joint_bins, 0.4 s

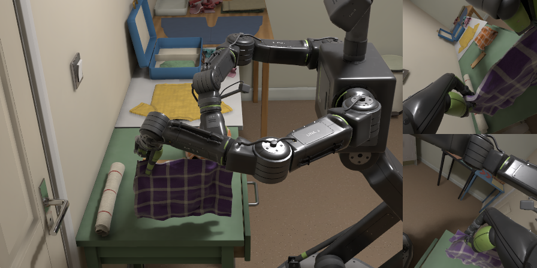R joints 99 -6 -91 69 119 -58 -20, 404 219 1010, -14 1 -99, -4 100 1, 0, tips 11 36 124, 18 50 125, 5 51 124, -10 43 56, -22 42 51. L joints 88 41 -79 64 114 -71 -74, 614 224 987, 27 0 -96, -4 100 -1, 0, tips 14 -37 125, 24 -47 125, 7 -49 126, -10 -43 56, -22 -42 51. Torso joints 384. Base. Camera 398 1498 1828, 4 -87 -50, -100 -3 -3

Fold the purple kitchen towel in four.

123 140 125 143 123 134 129 0 128 128 128 128 128 128 128 128 128 128 128 128 128 128 128 123 122 127 128 125 133 130 0 128 128 128 128 128 128 128 128 128 128 128 128 128 128 128 128 128 128 128
